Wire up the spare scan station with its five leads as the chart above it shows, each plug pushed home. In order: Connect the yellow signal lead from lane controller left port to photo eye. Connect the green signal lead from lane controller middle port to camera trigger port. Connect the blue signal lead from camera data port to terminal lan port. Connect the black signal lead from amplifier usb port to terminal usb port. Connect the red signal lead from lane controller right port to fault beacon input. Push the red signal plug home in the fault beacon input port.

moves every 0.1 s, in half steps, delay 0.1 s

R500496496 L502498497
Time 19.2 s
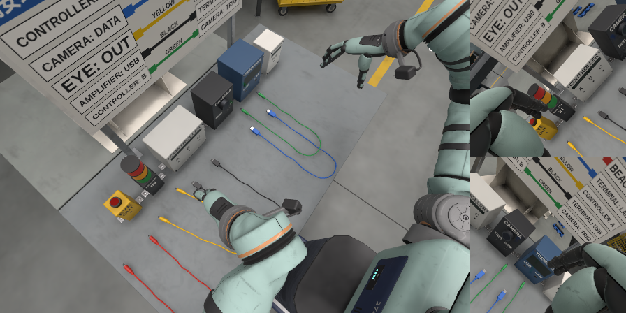C568 R568606347500600500424500566081t513490603i518589604m503590605e646605335 L496619269500600500576500435081t513510603i518411604m503410605e482592187

Lm500501500
L499496497i498500500m500516499
R501498498 L499496497i496500500m500537488
Li496500500m501547468
Li497500500m502535463
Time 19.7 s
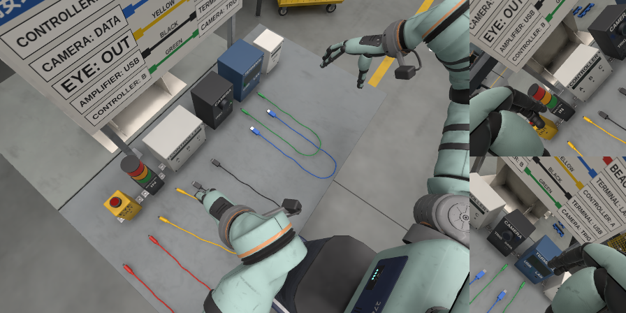C568 R568606347500600500424500566081t513490603i518589604m503590605e646605335 L496619269500600500576500435068t513510603i514411604m504448592e482592187

Lm501515473
hold
Lm500501494
hold
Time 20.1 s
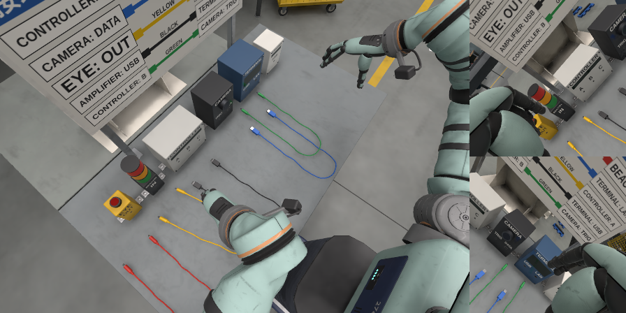C568 R568606347500600500424500566081t513490603i518589604m503590605e646605335 L496619269500600500576500435061t513511603i513411604m505463565e482592187

Rm500499500
Ri498500500m500484499
Ri496500500m500463488
Ri496500500m501453468
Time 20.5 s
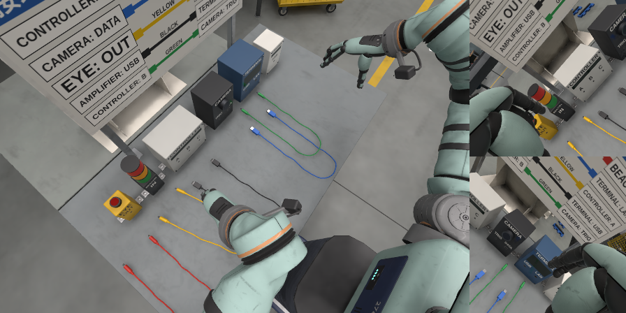C568 R568606347500600500424500566078t513490603i516589604m503571603e646605335 L496619269500600500576500435061t513511603i513411604m505464563e482592187

Ri497500500m502465463
hold
hold
Rm500499494
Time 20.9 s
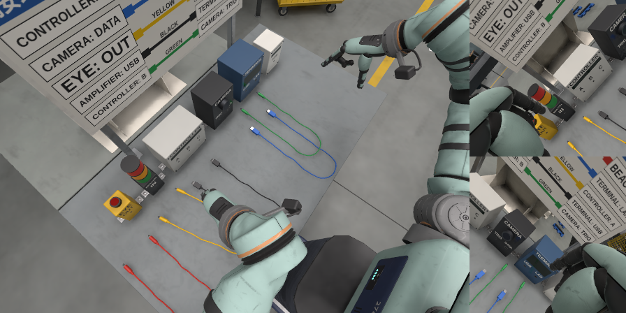C568 R568606347500600500424500566061t513489603i513589604m505536567e646605335 L496619269500600500576500435061t513511603i513411604m505464563e482592187

Rm500500496
R499500495502498501500t500506501i500495501 L501500498502502501500t500494501i500505501
R493508491503496502500t500509500i500490498 L500504500502504504500t500491500i500510498
R484518488506492506500t500512495i500487493 L498512503503508506500t500488495i500513493
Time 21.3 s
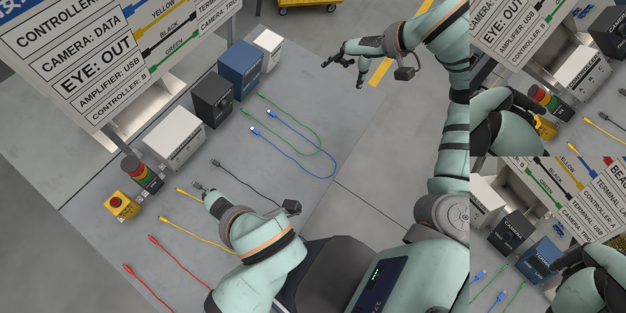C568 R567607347499600501423499564052t513495604i513583605m505536563e646606335 L495619270499600501575501433052t513505604i513417605m505464563e482593187

R475530483508488510500t500513488i500487486 L499520506504512509500t500487488i500513486
R465542477510482511500t500511487i500490489 L497528510505516512500t500489487i500511489
R456554472513478513500t500511491i500490494 L496536514505522515500t500489491i500510494
R452562472516476516500t501511496i501492499 L495542516507524516500t501489496i501508499
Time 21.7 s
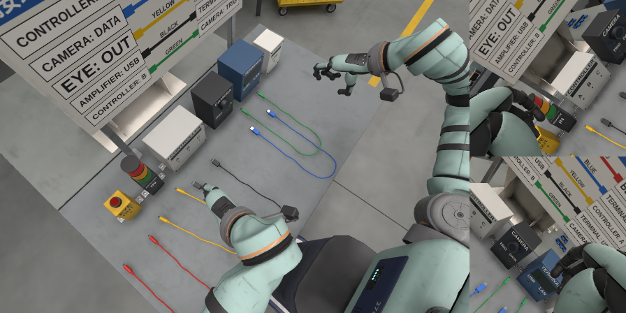C568 R559617343491599509416488554029t513510592i513567592m505536563e647611336 L494626273490599505565510425029t513490592i513434592m505464563e479600188

R450564471518474517500t500505499i501495499m500500498 L494542518508524518500t500494499i501505499m500500499
R449566468519474516500i500498500m500500499 L495544516507526520500t500498500i500502500
R448568467519474516500t500501500i500499500 L495544516507526520500t500499500i500501500
R448568467520474514500m500500501 L495544516505524519500
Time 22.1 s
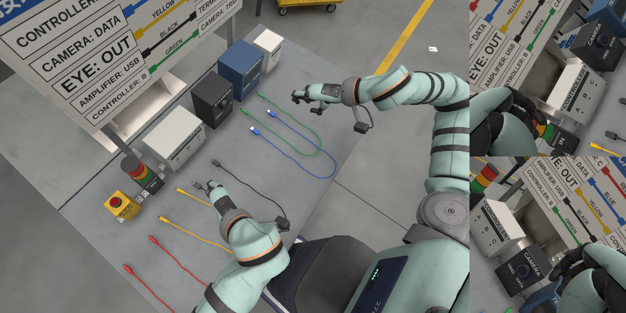C568 R547632337477595519410471533021t513516591i514562591m505536562e646620338 L493636277477597513547522415020t513484591i514438591m505464562e475611188

R448568467521474512500i500498500 L494544518504524521500i500502500
R448566470522474513500t501508498i502490497m500500499 L494544518504526521500t501492498i502510497m500500499
R449564472522474513500t500501500i500499500m500501500 L494542518502524520500t500500499i500501500m500500501
R450556475521474508500i499502501m500501500 L492538518501524519500t500501500i499497501m500500501
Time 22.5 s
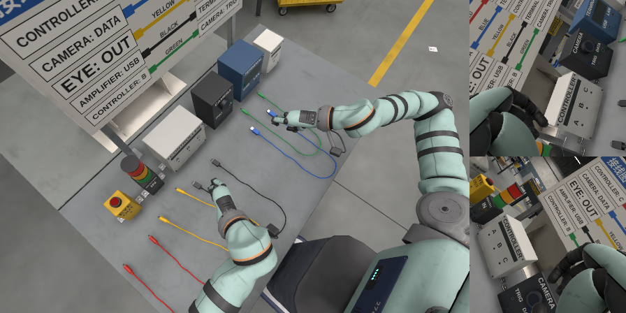C568 R534647332464589529409460509013t514521590i515556590m505537562e640635341 L491646282465592520526530408013t514479590i515444590m505464562e474622188

R450546478520474505500i499505501m500500501 L489534519499524518500
R450536482518474501500 L486528520498524515500i500498500
R451526485518472497500i500501500 L484524519495524513500
R452518490517470494500 L482520519493524512500
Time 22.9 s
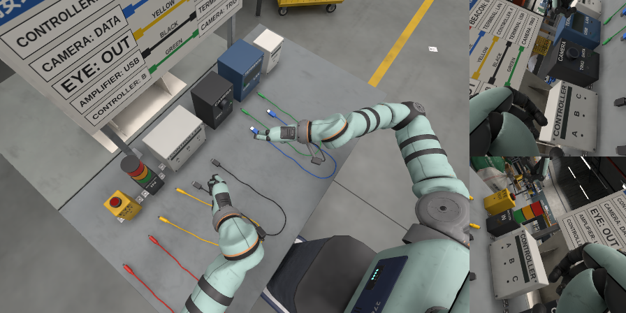C568 R523656328457584533410460484018t513518591i514561591m505537563e631644341 L487653287459588525505529404018t514482590i514440591m505464563e473628188

R453512493517470491500 L482516522493526512500
R455510494518470490500 L482514522491526511500
R455510494516470489500 L481516521491524511500
R454510496515472490500 L481516521491524511500
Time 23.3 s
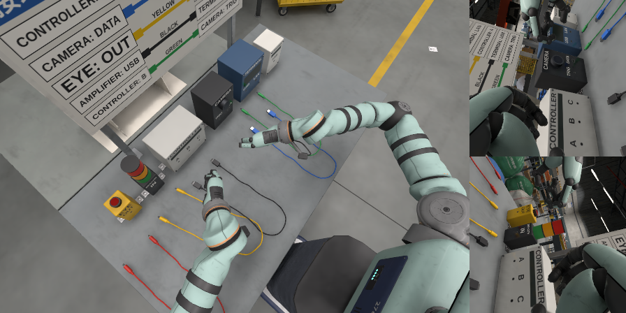C568 R512660327456583534413471459018t513518591i514561591m505537563e620643341 L483658293456586527484522404018t514482590i514440591m505464563e473629189

R452510495517472491500 L481516521491524511500
R453508493518472490500 L481514521491522511500
R455508494518470490500 L481514521491522511500
R455510494518472490500 L481514521490524513500
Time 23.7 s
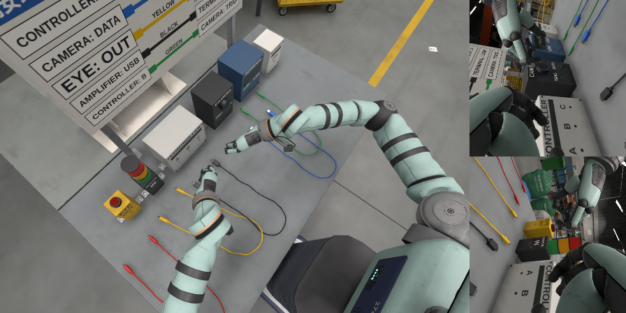C568 R501663327455583534423484438018t513518591i514561591m505537563e608641339 L478662298454584528465512407018t514482590i514440591m505464563e474630193

R456510495515472490500 L482512522490522513500
R462508494514476492500 L486512520492520509500
R469504493513480494500 L489508514493516508500
R478502494510486494500 L492504509494512506500
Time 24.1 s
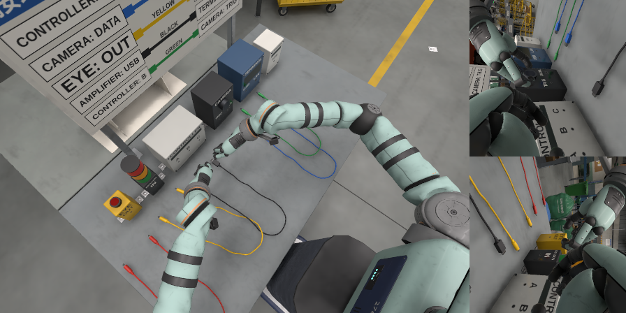C568 R492665326454582534436496423018t513518591i514561591m505537563e597640336 L474665303452582530451503413018t514482590i514440591m505464563e475630198

R488502497506490497500 L494502506497508505500
R494498499 L499500502498504503500
hold
hold
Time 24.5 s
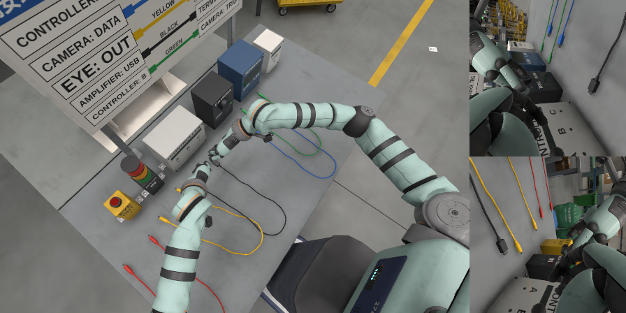C568 R489666326454582535439500420018t513518591i514561591m505537563e594640334 L473666304451582530447500415018t514482590i514440591m505464563e475630199

hold
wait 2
R504494498 L504494498
hold
hold
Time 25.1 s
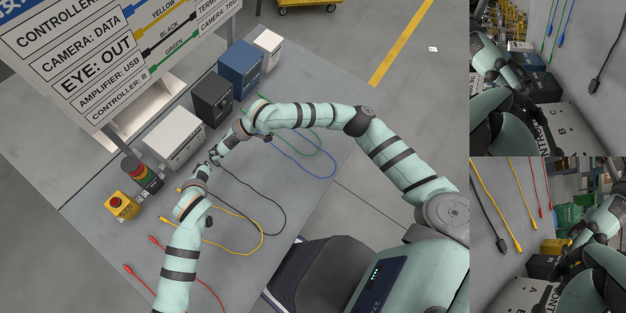C568 R490666326454582535439500421018t513518591i514561591m505537563e594640335 L473666304451582530447500415018t514482590i514440591m505464563e475630199

hold
R501506498501500498500e492516498 L501506498e500518504
R501522498e489542498 L501522498e494544506
R500540500e488562505 L500540500e490564508
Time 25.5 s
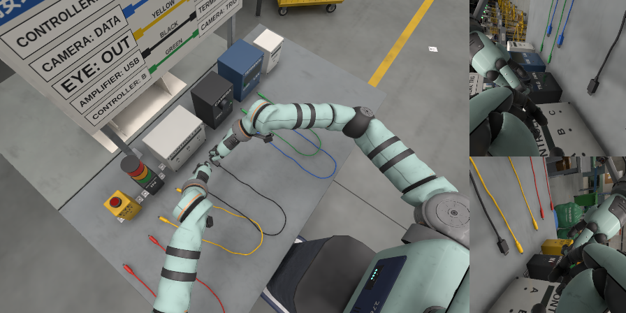C568 R490668326455582535439500421018t513518591i514561591m505537563e593644335 L473668304451582530447500415018t514482590i514440591m505464563e475634199

R499548502498500499500e490566508 L497550501498500499500e489572507
R500550500e492564509 L500548500e487570506
R501538498e493556512 L504538498e486562504
R505524496502500501500e494548515 L505526496502500501500e485554505
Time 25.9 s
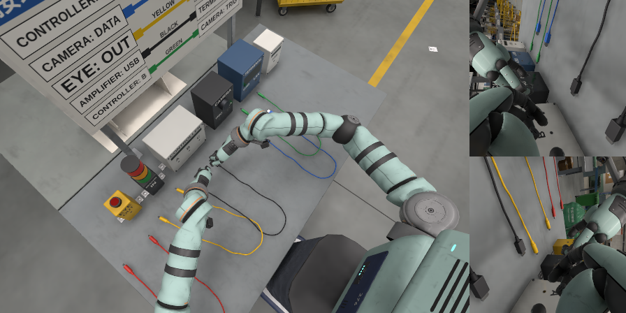C568 R489680326455583534439500421018t513518591i514561591m505537563e592658337 L473680304452582529447500415018t514482590i514440591m505464563e472649200

R505506496e494534515 Le488540505
R505494496501500503500 L504494498502500501500
hold
hold
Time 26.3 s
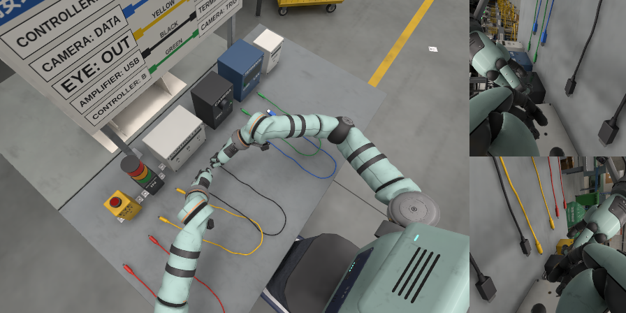C568 R490680326454582535439500421018t513518591i514561591m505537563e592662339 L473680304451582531447500415018t514482590i514440591m505464563e470653200

hold
hold
R497512501 L498512499
R497526501 L497526501
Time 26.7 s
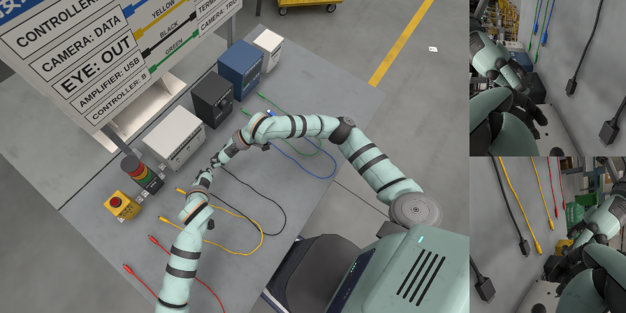C568 R490682326454582535439500421018t513518591i514561591m505537563e592663339 L473682304451582530447500415018t514482590i514440591m505464563e470654200

R496544502501500498500 L496544502
R495560504 L496560502
R496566502 L498566503
R498564503500500500500 L498562503
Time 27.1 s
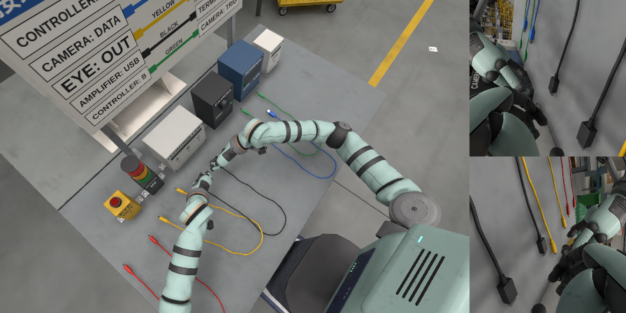C568 R488694327455582535439500421018t513518591i514561591m505537563e592670337 L472694305451582530447500415018t514482590i514440591m505464563e471661200

R500552500 L500550500
R501536498 L501538498
R501522498 L501522498
R501510498 L503510499
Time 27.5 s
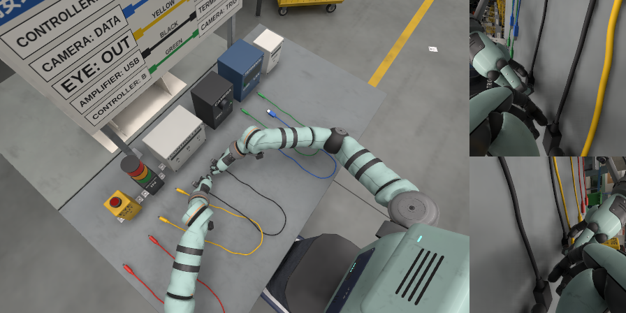C568 R488704327455582535439500420018t513518591i514561591m505537563e592675336 L471704305451582530447500415018t514482590i514440591m505464563e472667200

hold
L501502498498500499500
Rt501500500 L501502498i500499501
Lt501500500
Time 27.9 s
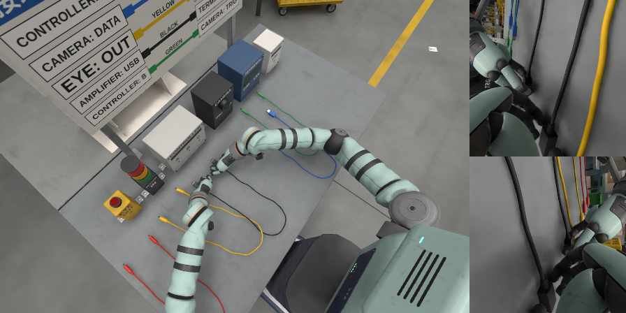C568 R488704327455582535439500420018t513518591i514561591m505537563e592675336 L471704305452582530447500415018t513482590i514440591m505464563e472667201

Rt501503500i500498501 Lt501497500i500502501
Rt501505500i500495500 Lt501495501i500504501
Lt501496500
R503502499i501495500 Lt501497500i501505500
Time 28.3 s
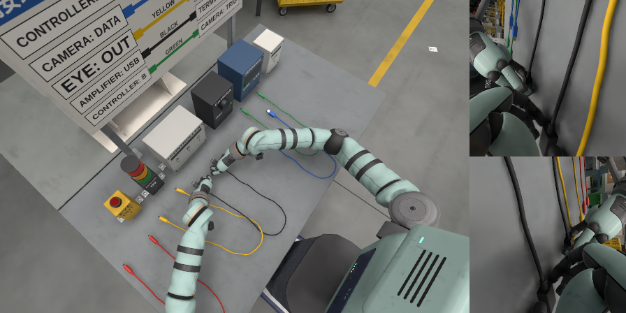C568 R488704327455582535439500420014t514521591i514559591m505537563e592675336 L472704305452582530447501415015t513479591i514441591m505464563e472667201

Ri501495500 Lt501498500i501505500
Rt501502500 Lt501498500i501505500
Rt501502500i501495500 Lt501498500i501505500
Rt501503500i500496501 Lt501498500i501505500
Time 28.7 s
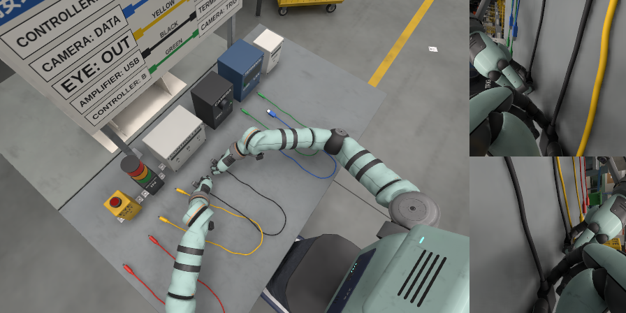C568 R488704327455582535439500420009t514524590i515554591m505537563e592675336 L472704305452582530447501415009t514476590i515445591m505464563e472667201

Rt501503500i500496501 Lt501497500
Rt501499500i500500501 Li500504501
Rt501503498i501496498m500500499 Lt501500500i500501500
Rt501508496i502492495m500500497 Lt501496498i501505498m500500498
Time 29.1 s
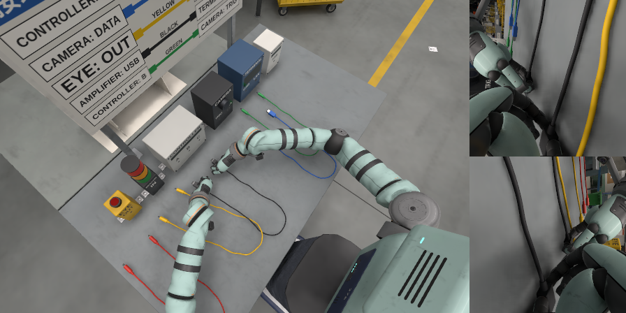C568 R488704327455582535439500420007t514525590i515552591m505537562e592675336 L472704305452582530447500415006t514475590i515448591m505464563e472667201

Rt501511495i502489494 Lt502491496i502509495m500500497
Ri502490495m500500497 Lt502490495i502510495
Rt501511496i502489496m500500497 Lt502489495i502511495m500500497
R500496500i502489495 L501496498t501489496
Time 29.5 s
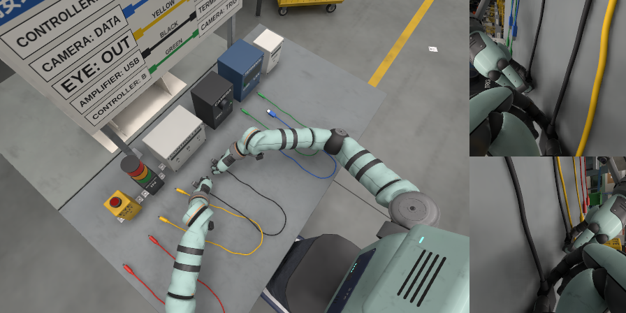C568 R488704327455582535439500420006t514526590i516552591m505537559e592675336 L472704305452582530447500415005t515474589i516448590m505464559e472667201

R501488498m500500497 L501490498m500500497
R500474496500498500500 L499474495
R498458487t501507497i501492496m500500497 L499458486t501493497i501508497m500500497
R490454469500496500500t500504498i500495498 L494456466500496500500t501496498i500505498
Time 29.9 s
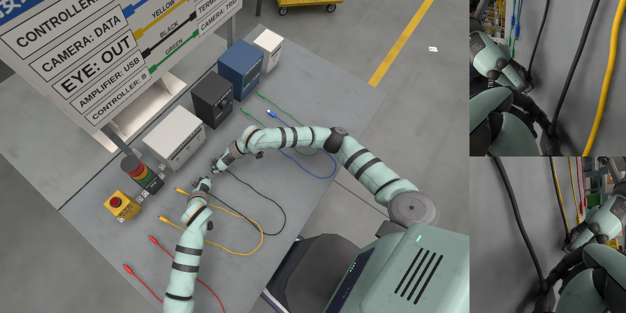C568 R487699326454582534440500420006t514526590i515551591m505537555e591672336 L471699304451582530447500415005t514474590i516449591m505464556e471664199

R481460449500492500500i501495498m500500498 L489460445500494500500m501500498
R468472428500490500500m500501498 L481472422500492500500m501499498
R462486415500488500500 L473486408500492500500t501494498i501506497m500499498
R461498417500486500500 L472498409500492500500t500492497i501507496
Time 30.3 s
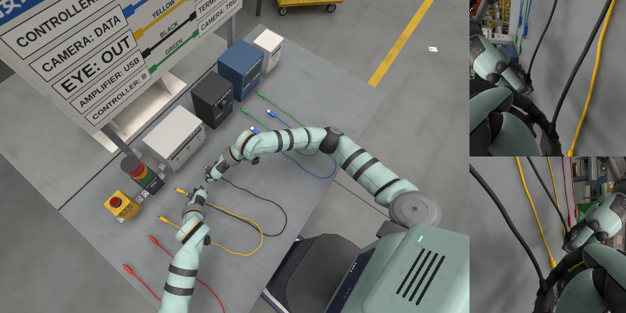C568 R481694311452582531446500416006t514525590i515551591m505538553e582669332 L467693288450582528452500412006t515474590i515449591m506463553e468659184

R464506430500488500500 L475508420498492499500t500491496i501509495
R474520454499492502500 L478524447498494499500t501490496i502510495
R481534477499496502500t501506498i501494497 L482536475t501489495i502511494
R486538496t501504499i501495498 L487538495t501493497i502507496
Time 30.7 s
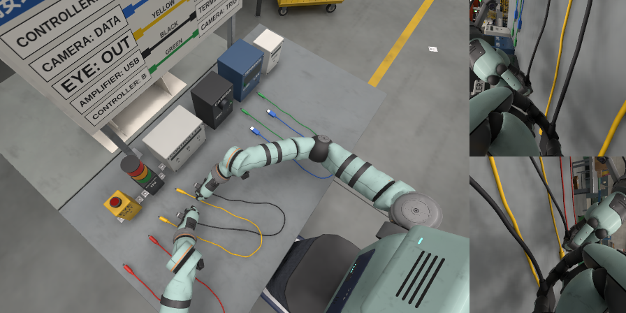C568 R473698300450582528452500412006t514526590i515551591m505538553e575672326 L461698276449582525456500410006t515474590i515449591m505463553e469660172

R492532505 L492532505500498500500t500496498i501504498
R497520505t500504498 L497520505
R501510503t500506498i500494497 L501508503
L503502499t501495498i501506498
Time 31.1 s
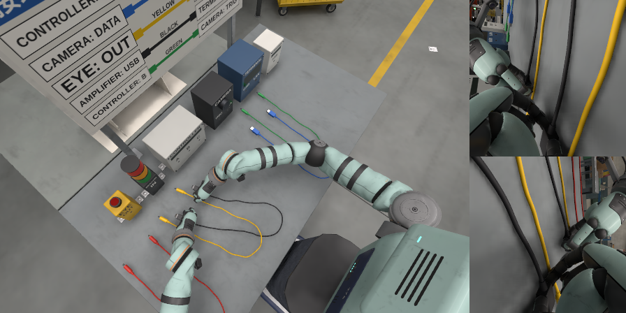C568 R472704301450582527452500412006t514525590i516551591m505538553e574674324 L459703277449582525457500410006t515474590i516449591m505463553e469663173

Rt501507498 Lt501493498i501507498
Rt501506498i501494498 Lt501492497i501508497
Rt501507497i501493497 Lt501490496i501509496
Rt501508497
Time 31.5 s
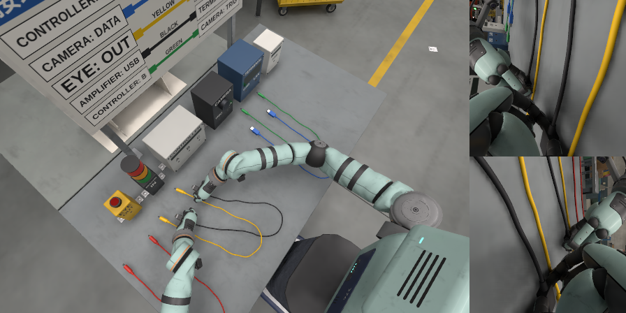C568 R472704301450582527452500412006t514525590i515551591m505538553e574674324 L460703277449582525457501410006t514475590i515449591m505463553e469663173

Rt501504498i501497498m500500502 Lt501494497i501505497m500500502
Rt500498500i500504500m500500505 Lt500501500i500497499m500501506
Rt500493501i499509500m500498507 Lt500507501i499491500m500501507
Rt499492501i498510501m500499507 Lt499508502i498490501m500500505
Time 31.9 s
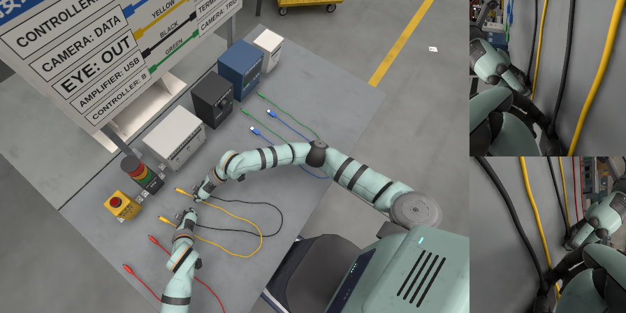C568 R472704301450582527452500412009t514523590i515554591m505537557e574675324 L460704277449582525457500410008t514476590i515446590m505464558e469663173

Rt500493501i499509501m500500505 Lt500509502i499491501m500500504
Rt500495500i499506500 Lt500507501i499493501m500500503
Rt500496500i499505500
hold
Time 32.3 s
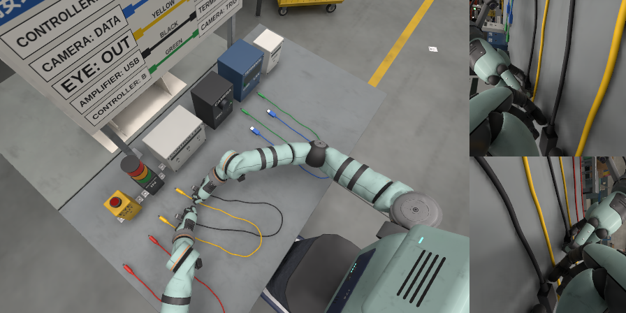C568 R472704301450582527452500412021t513516590i514563591m505537562e574675324 L460704277448582525457500410021t513484590i514437591m505464562e469663173

Rt500503500i500498500 Lt501497500i500503500
R501498498t501509498i501491498m500500498 L501500498t501491498i501508498m500500498
Rt501513497i502487496m500500497 L501498498t502487497i502513496m500500497
R504494498t502511497i502489496 L502492497t502488497
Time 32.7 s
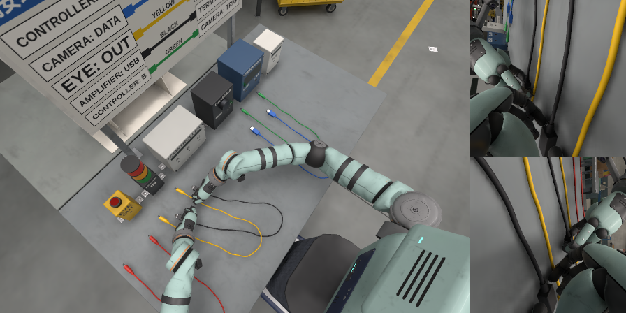C568 R472704301450582527452500412011t514523589i515556589m505537560e574675324 L459704277449582525457500410010t514477589i515444589m505464561e469663173

R508478495t500495502i499505503m500500502 L508478495t500506501i499495502m500500502
R511462493t499491502i498509504 L511464493t500510502i499491503m500500502
R513448489t499490502i498509503m500500502 L512446491t499510502i498491503
R512436488t500496501i500503501m500500501 L509436489t500504501i500497501m500500501
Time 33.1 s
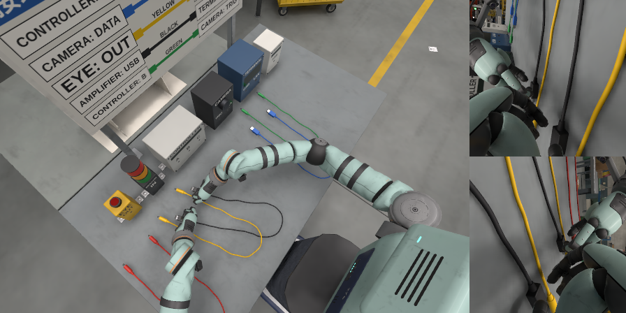C568 R473697300450582528452500412018t514518590i514561592m505537562e574671326 L461697275448582525457500410019t514482590i514439591m505464562e469659171

R495436488500498500500i500500499 L492438490t499500500
R477442489500496500500t500501500i500499499 L471444494500502500500t500499500i500501500
R460454488500494500500 L448454497t500499500i500501500
R452464490i500499500 L437464500500502500500
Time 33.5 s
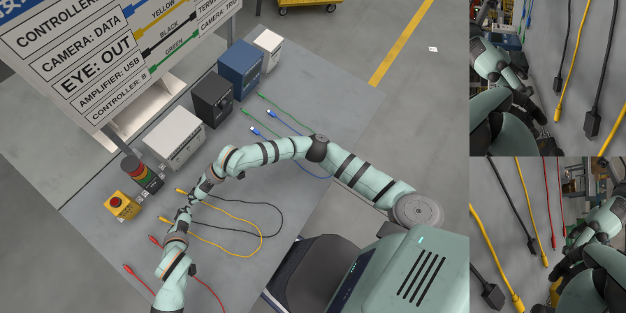C568 R468685297450582526454500411019t514518591i514561591m505537562e568663323 L454685274449582526456500410019t514483591i514439592m505464562e469652170

R460474493500496500500 L446474501
R474482496 L467484501499502502500
R491488499 L488490500
L500494500
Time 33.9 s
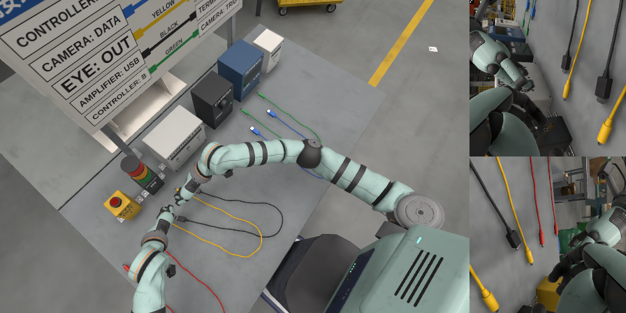C568 R461682296450583525456500410018t514518591i514561591m505537562e562659318 L446682274449582526455500411018t514482591i514439592m505464562e468651171

R504496500
hold
hold
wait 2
L505496503
